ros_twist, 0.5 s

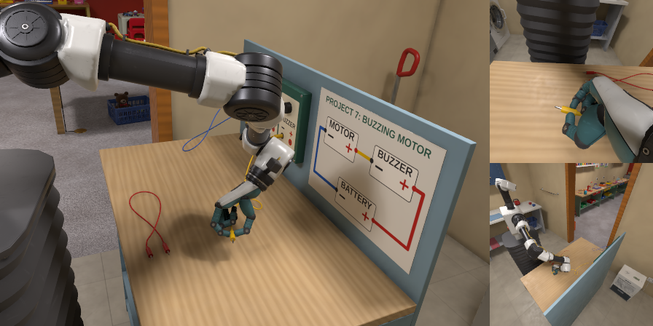R 94 -507 885, -49 8 -87, 17 99 0, 1, tips 18 35 106, 19 57 108, 7 45 63, -10 42 56, -22 42 51. Base. Camera -640 -351 1464, 87 -21 -45, -21 -98 5

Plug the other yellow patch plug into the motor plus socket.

twist: {linear: {x: -0.002, y: -0.001, z: -0.001}, angular: {x: 0.00, y: 0.00, z: 0.00}}
gripper: {position: 0.000}
thumb: {thumb_x: 0.000, thumb_y: 0.000, thumb_z: 0.000}
index: {index_x: 0.000, index_y: 0.000, index_z: 0.000}
middle: {middle_x: 0.000, middle_y: 0.000, middle_z: 0.000}
ring: {ring_x: 0.000, ring_y: 0.000, ring_z: 0.000}
little: {little_x: 0.000, little_y: 0.000, little_z: 0.000}
cmd_vel: {linear: {x: 0.018, y: 0.008}, angular: {z: -0.011}}
